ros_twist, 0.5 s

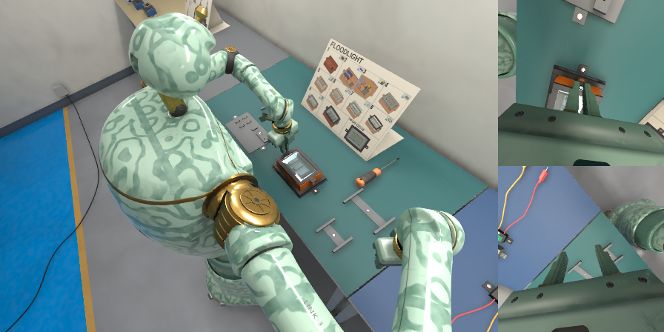R 307 -428 190, 0 0 -100, -84 54 0, 52. L 360 89 70, 0 0 -100, 99 12 0, 8. Base. Camera 36 -443 855, 17 57 -81, 84 -51 -18

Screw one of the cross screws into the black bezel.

right_twist: {linear: {x: 0.000, y: 0.000, z: 0.000}, angular: {x: 0.00, y: 0.00, z: 0.00}}
right_gripper: {position: 0.052}
left_twist: {linear: {x: 0.000, y: 0.000, z: 0.000}, angular: {x: 0.01, y: 0.00, z: -0.71}}
left_gripper: {position: 0.005}
cmd_vel: {linear: {x: 0.000, y: 0.000}, angular: {z: 0.000}}
